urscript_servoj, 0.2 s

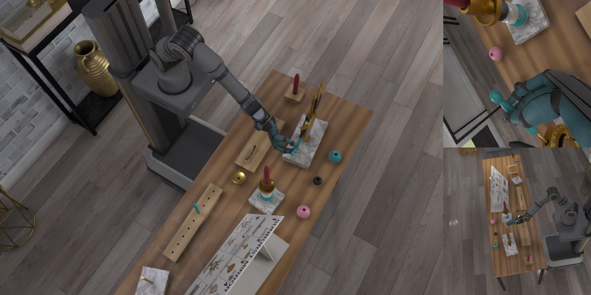R joints 18 36 18 111 23 -24 131, 631 -42 921, 100 9 1, 3 -29 -96, 9, tips 12 27 105, 19 49 105, 3 49 105. Torso joints 538. Base. Camera 851 -629 2103, -33 34 -88, 83 55 -10
servoj([0.3214, 0.6331, 0.3177, 1.9358, 0.4069, -0.4145, 2.2866])
rq_move(226)
set_thumb([0.012, 0.027, 0.105])
set_index([0.019, 0.049, 0.105])
set_middle([0.003, 0.049, 0.105])
set_torso([0.538])
set_base([0.000, 0.000, 0.0000])

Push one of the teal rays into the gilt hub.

servoj([0.2875, 0.6372, 0.3118, 1.9426, 0.4429, -0.4349, 2.2745])
rq_move(255)
set_thumb([0.012, 0.030, 0.105])
set_index([0.018, 0.048, 0.105])
set_middle([0.003, 0.047, 0.104])
set_base([0.000, 0.000, 0.0005])
